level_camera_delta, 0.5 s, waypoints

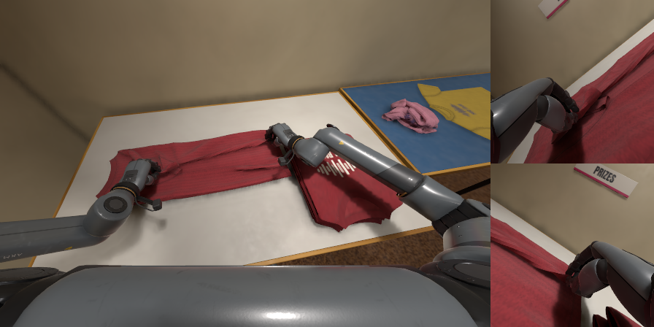R 103 507 479, -31 85 43, -29 -52 80, 0, tips 18 43 121, 24 57 124, 6 58 125, -13 52 121. L -315 493 303, -6 89 46, 11 46 -88, 0, tips 16 -43 121, 24 -57 125, 6 -56 125, -13 -50 121. Base. Head 0 55. Camera 535, 0 82 57, 100 0 0

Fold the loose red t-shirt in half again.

R500500500500500500533t498480502i502513500m500513500r498519500 L500500500500500500533t501521502i502487500m500486500r498481500 B500500500
